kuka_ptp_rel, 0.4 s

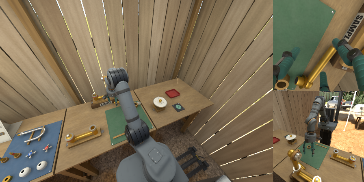R joints -17 12 35 97 -11 41 16, 662 82 143, 22 1 -98, 36 93 9, 80. Torso joints 824. Base. Camera 16 135 810, 69 -31 -66, -41 -91 0

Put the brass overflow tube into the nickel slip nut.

PTP_REL {A1 10.52, A2 -7.85, A3 15.36, A4 -27.94, A5 -9.23, A6 24.20, A7 -33.71}
